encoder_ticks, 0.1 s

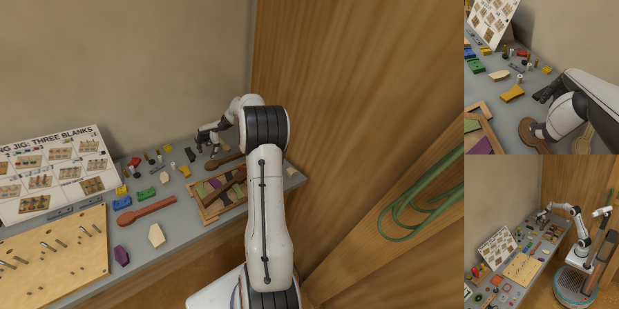R joints 25 33 84 26 71 -90, 687 -104 76, -14 26 -95, 88 48 1, 32, tips 21 29 177, 21 104 178, 9 62 106, -14 57 94, -30 55 85. Torso joints 469. Base. Camera 16 115 672, 66 -36 -66, -48 -88 0
2328,2418,2998,2348,2861,1026,32,21,29,177,21,104,178,9,62,106,-14,57,94,-30,55,85,469,0,0,2048

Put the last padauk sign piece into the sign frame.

2309,2388,3050,2428,2670,1233,32,22,29,177,22,103,178,9,62,106,-14,58,94,-30,56,84,469,0,0,2048
